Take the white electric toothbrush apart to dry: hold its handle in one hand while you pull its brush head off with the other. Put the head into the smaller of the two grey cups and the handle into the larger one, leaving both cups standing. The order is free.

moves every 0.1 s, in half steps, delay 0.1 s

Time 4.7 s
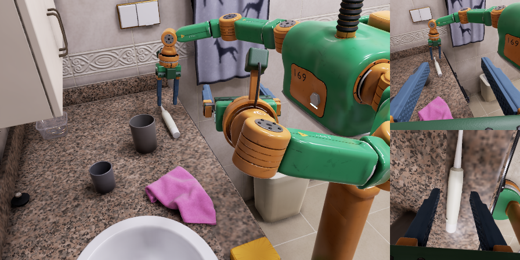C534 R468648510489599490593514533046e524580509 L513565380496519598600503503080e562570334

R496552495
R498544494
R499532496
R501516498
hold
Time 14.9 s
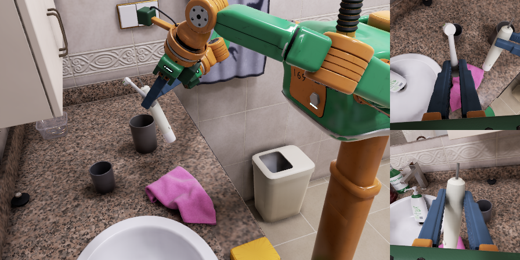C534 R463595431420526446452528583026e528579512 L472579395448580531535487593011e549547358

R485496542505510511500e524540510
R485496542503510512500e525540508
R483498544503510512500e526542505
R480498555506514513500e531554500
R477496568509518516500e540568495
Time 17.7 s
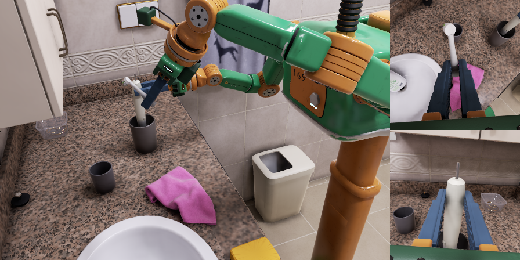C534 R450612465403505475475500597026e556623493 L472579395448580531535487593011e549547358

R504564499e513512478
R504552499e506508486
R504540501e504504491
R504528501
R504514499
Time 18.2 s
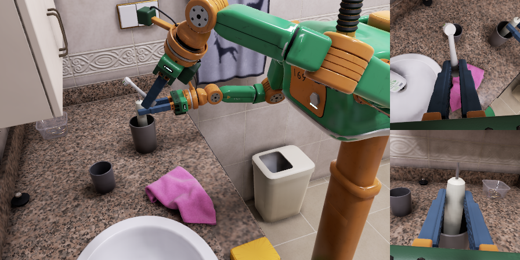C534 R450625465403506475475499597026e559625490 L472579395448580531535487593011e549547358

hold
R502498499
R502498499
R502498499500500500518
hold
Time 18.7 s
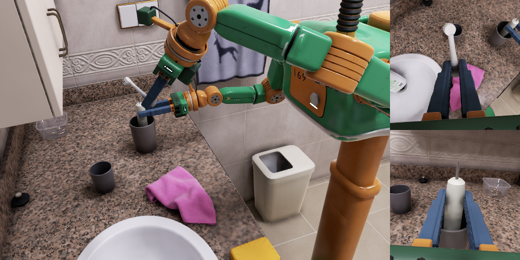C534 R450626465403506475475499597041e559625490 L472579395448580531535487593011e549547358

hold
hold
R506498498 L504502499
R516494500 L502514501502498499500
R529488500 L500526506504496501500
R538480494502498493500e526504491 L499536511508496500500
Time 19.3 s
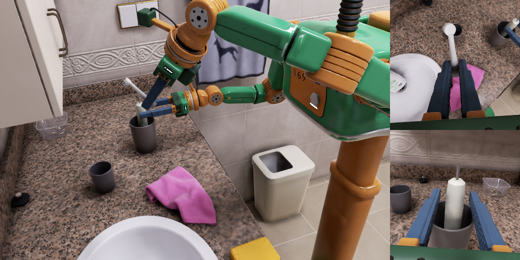C534 R452625465403506476475499597044e562625490 L472581396448579531534486593011e548548357

R539474485504494484484e521504486 L499542511508494500500
R539470468504488476500e503504489 L495548512508494500500
R535466455505486472500e478504496 L494552514511494501500
R529464446504486470500 L494558514510494499500
R523464440504484470500 L494558514508494500500
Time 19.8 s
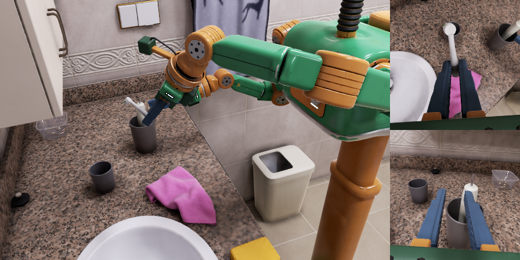C534 R462617457410529468467502594028e560626487 L469596400446576535528477593011e547554355

R518466437506484469500 L494556516508494500500
R513468436505486467500 L496554516508492500500
R510468433505486467500 L496550516509494502500
R510468431504484470500 L497546513511494501500
R508470431504482470500e399434478 L499542511510494499500
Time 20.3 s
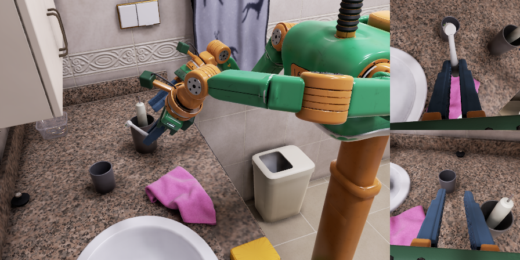C534 R465609442425553462459507591028e530618483 L467610405444574538523470593011e544560355

R507472429505484467500e410422481 L498538509508494500500
R506474432505484467500e424420473 L498532509508492500500
R504476432504484470500e439424467 L500528508508494500500
R503480437504486470500e451426466 L500522506508496500500
R502486439504486470500e463428465 L501518504506496500500
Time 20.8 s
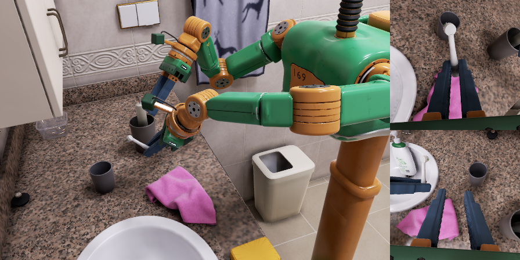C534 R465603424449575458451516586028e511597475 L465619407442571540517462591011e542565356

R501492444504486470500e475436461 L502510501
R501498452505486472500e482442459
R502506462504488476500e488450466
R500512471501492481500e496466478
R502510485
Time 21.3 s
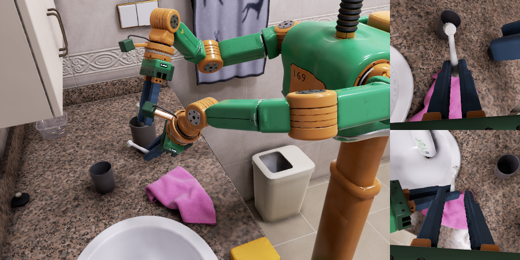C534 R464603412477588458447525581028e506582465 L465621407441570541516461590011e542566356

R503502495
hold
R502498501500500500500
hold
hold
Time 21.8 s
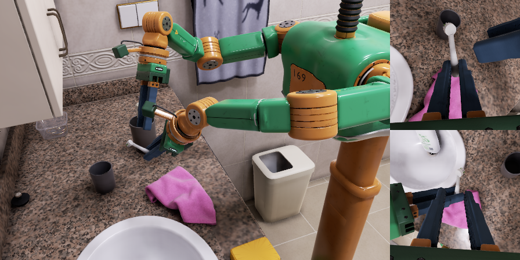C534 R464604410480588457447527581028e506581465 L465621407441570541516461590011e542566356

hold
hold
R502500501
R503502503
hold
hold
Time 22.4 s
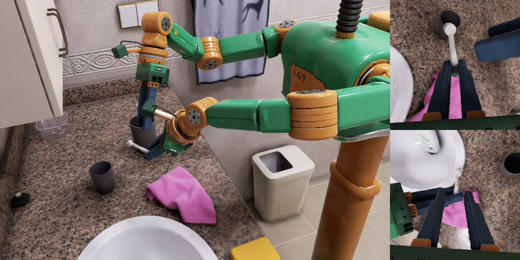C534 R464604411480588457447527581028e506582465 L465621407441570541516461590011e542566356

hold
R495516491
R484534481501498502500
R483540478
R486538479499498502500
R491530484
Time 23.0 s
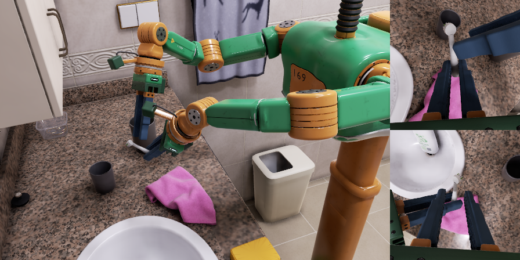C534 R460612406480588457446527580028e507583462 L465621407441570541516461591011e542566356

R497522488
R500512494501500502500
hold
hold
R504498501501500502472
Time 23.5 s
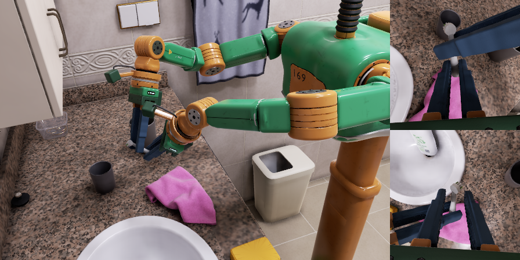C534 R459615405479588457445526580028e507584461 L465621407441570541516461590011e542566356

hold
R504500501
hold
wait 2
L504498501500500500523
hold
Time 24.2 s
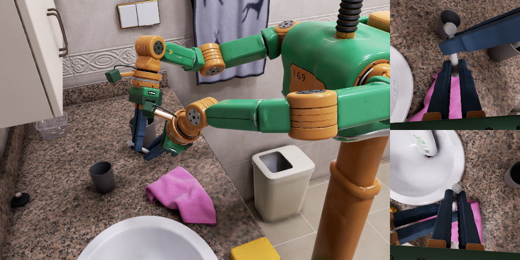C534 R459615405479588457445526580007e507585461 L465621407441570541516461590011e542566356

hold
L504500501
L513490494
L530470481
R491498507499502504500 L543454474e532460466
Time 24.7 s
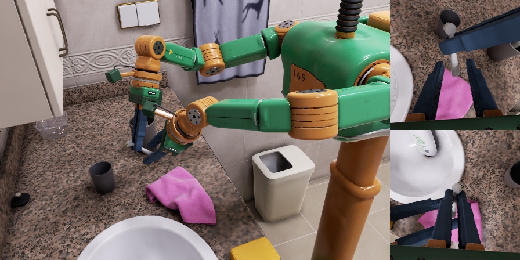C534 R459615405479588457445526580007e507585461 L467618406441570541516461591034e544563353

R469498515499506513500 L548448470
R443502528501512520500 L544452473
R425506537501516527500 L538460479
R418510539502518531500 L525474487
R416516542503520532500 L513490494
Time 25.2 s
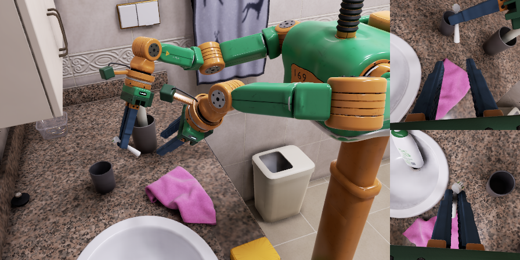C534 R445616411462583460449517584007e507585463 L477607399441569541516461591034e554555345

R427522537501520533500
R440528531501518533500 L502500501
R457530524502518531500
R474528518503514524500
R488520510500508516500
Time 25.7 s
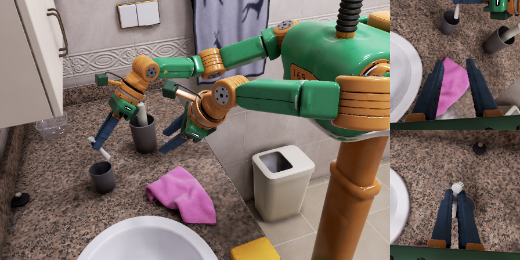C534 R427624420433569471461502592007e509592467 L477606399441570541516461590034e554555345

R497508505500504508500
R502502501
hold
hold
R501518504
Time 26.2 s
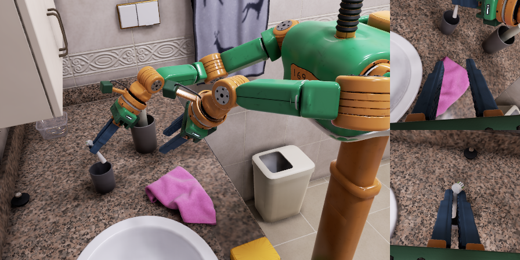C534 R426626420431566472463500593007e509594467 L477606399441570541516461590034e554555345

R498538509
R498554507
R501562504
R504558501502502501500
R506548500
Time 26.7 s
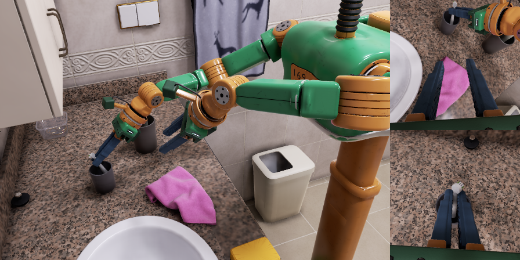C534 R425640421430566473463500593007e511598465 L477606399441570541516461591034e554555345

R508536500500500500500
R507524502
R505512503
hold
hold
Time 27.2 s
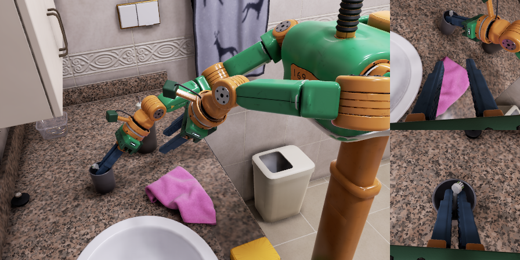C534 R425646421430566472463500593007e512599463 L477606399441570541516461591034e554555345

hold
hold
R506496500
hold
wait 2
R504498501500500500510
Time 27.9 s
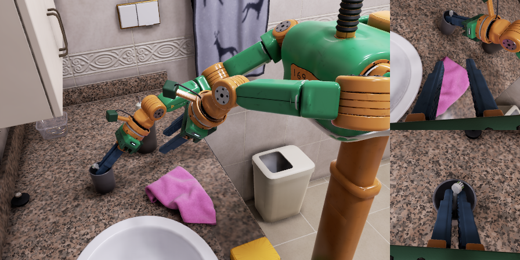C534 R425645421430566472463500593007e512599463 L477606399441570541516461591034e554555345

R504498501500500500509
hold
hold
R509486502
R511468503
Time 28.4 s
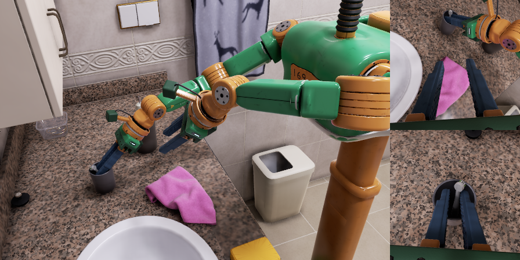C534 R425644421430566473463500593016e512599464 L477606399441570541516461590034e554555345

R516448506
R523432508
R528426511
R528426511
R525432510500500500534
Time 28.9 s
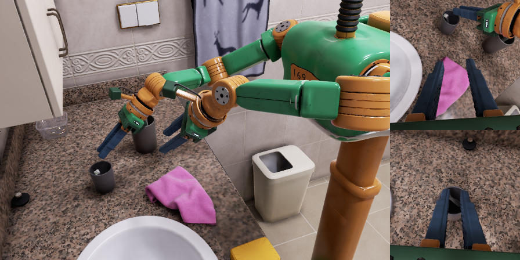C534 R431627424430566473463500593016e511598473 L477606399441570541516461590034e554555345

R523440508
R516458504
R509482502
hold
hold
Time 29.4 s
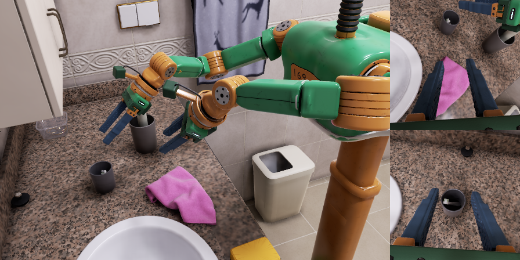C534 R434618425430566473464500593050e510595476 L477606399441570541516461591034e554555345

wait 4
R502500499
hold
hold
R502498499
hold
